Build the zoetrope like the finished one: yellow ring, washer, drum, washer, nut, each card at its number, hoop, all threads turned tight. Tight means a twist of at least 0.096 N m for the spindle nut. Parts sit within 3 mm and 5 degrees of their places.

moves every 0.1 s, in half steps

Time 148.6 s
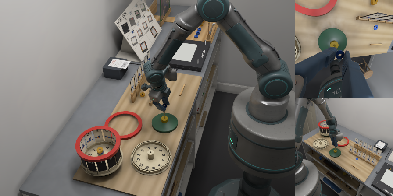C541 R500761539518595525553469579022e545624515

hold
hold
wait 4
R502500496
hold
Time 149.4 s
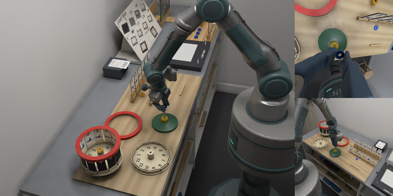C541 R500762539518595526553469579022e544624515

hold
hold
R501502494502500499500
R499508491
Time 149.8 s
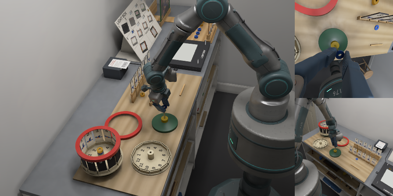C541 R500763539519595526553468579022e544625515

R499518491502500499500
R501522497
R502522499
R503528501500500500500
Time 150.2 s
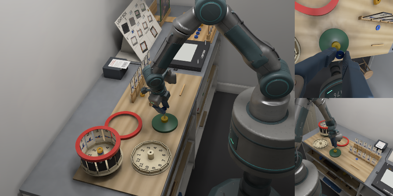C541 R500764538518595527553467579023e542626514

R502528499500500500504
R502526499
hold
hold
